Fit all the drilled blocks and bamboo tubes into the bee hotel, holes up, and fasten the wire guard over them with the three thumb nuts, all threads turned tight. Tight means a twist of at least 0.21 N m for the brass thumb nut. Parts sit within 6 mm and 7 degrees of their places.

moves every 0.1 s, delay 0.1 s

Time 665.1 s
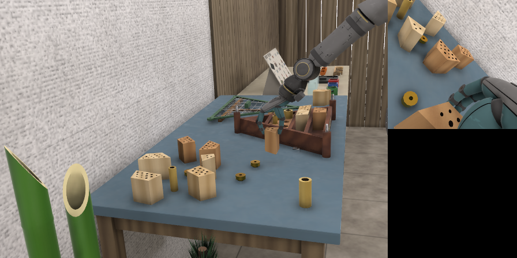C517 R556594559501600500407501537033t513516604i520562605m506562605e640500526

R503485588500499501500e494490561
R504486589e494496555
R504486589500499501500
R504486588
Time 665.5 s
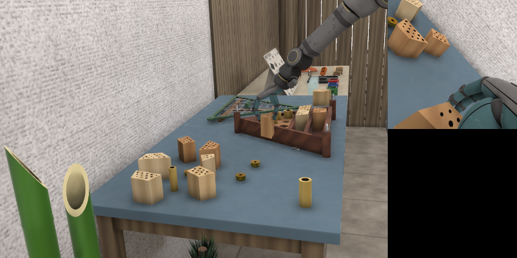C517 R557590585500600500407500536033t513516604i520562605m506562605e637496546

R503487588500499500500
R503487587500499500500
R504490583
R503497567
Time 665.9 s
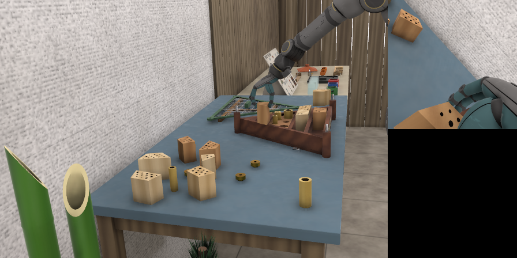C517 R558586612500600500406500535033t513516604i520562605m506562605e634499559

R503504548
R502507528
R501505514
hold
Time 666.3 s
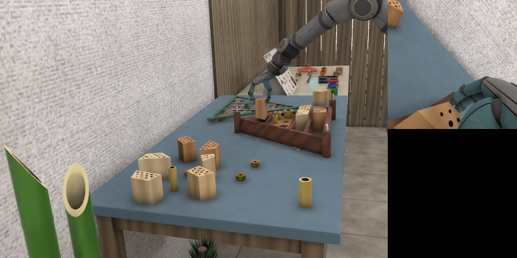C517 R559587627500600499406500535033t513516604i520562605m506562605e631504569

hold
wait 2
R500500500500499500500
hold
R499500501
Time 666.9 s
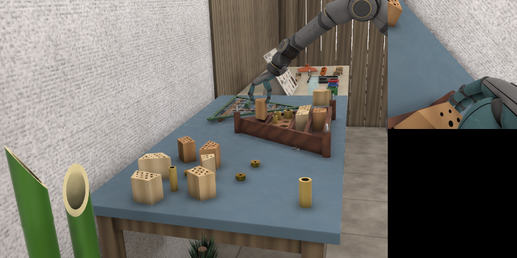C517 R558587628500600500406500534033t513516604i520562605m506562605e631504570

R499502502
R499504501
R499506501
R500506500
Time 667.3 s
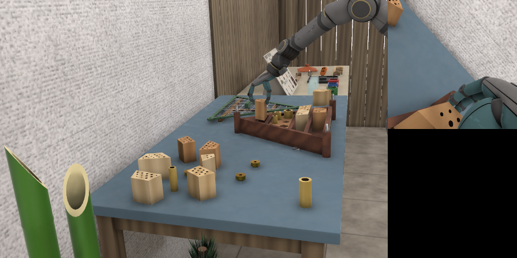C517 R558588628500600500406500534033t513516604i520562605m506562605e631505570

R500507500
R500507500
R500507500
R500507500
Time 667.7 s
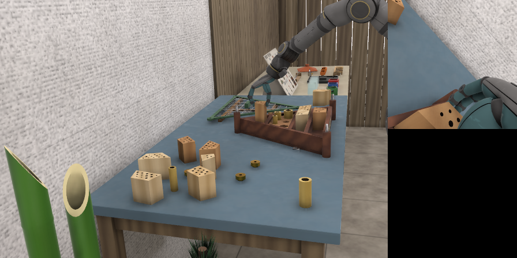C517 R558590628500600500406500534033t513516604i520562605m506562605e630506571

R500507500e497504500
R501507501e497504500
R500507501
R500507500
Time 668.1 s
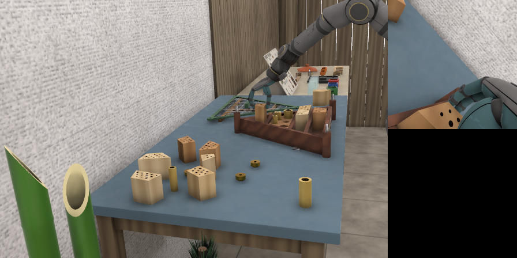C517 R558593628500600500406500534033t513516604i520562605m506562605e629507571

R500507500
R500507500
R500507500
R500507501
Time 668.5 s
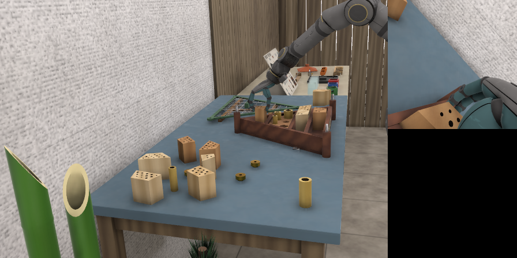C517 R558595628500600500406500534033t513516604i520562605m506562605e629508571

R500507500t503522494m499490497
R500507500
R500507500
R500507500
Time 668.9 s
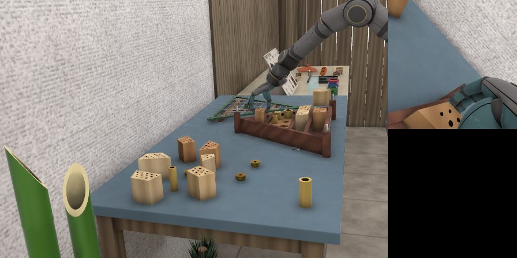C517 R558597628500600500406500534033t513516604i520562605m505562605e628509572

R500507500
R500507500
R500508500
R500508500
